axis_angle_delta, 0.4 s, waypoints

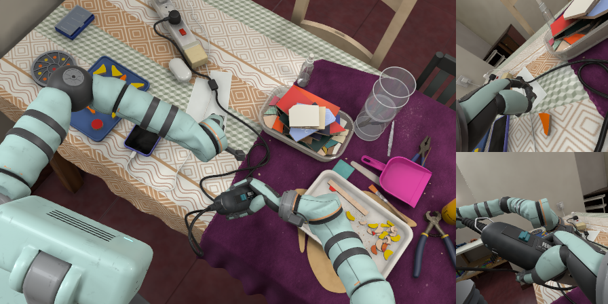R 446 -23 162, -80 48 -36, 48 87 9, 13, tips 12 14 106, 21 47 104, 5 32 91. L 597 130 43, 0 0 -100, -84 -54 0, 0, tips 28 -65 79, 24 -92 102, 4 -34 54. Base. Camera 126 -202 1155, 38 23 -90, 63 -77 7

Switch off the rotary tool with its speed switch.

right position: 0.0 0.0 0.1; rotation: -0.68 -0.73 -0.01 0.3; gripper: 0.0; thumb: 0.3 1.5 -0.1; index: -0.4 -1.4 -0.6; middle: 0.1 -0.3 -0.4
left position: 0.0 0.0 0.0; gripper: 3.2; thumb: -1.0 5.7 2.7; index: -0.9 0.2 0.2; middle: 0.1 -0.1 0.6
base: 0.0 0.0 0.0
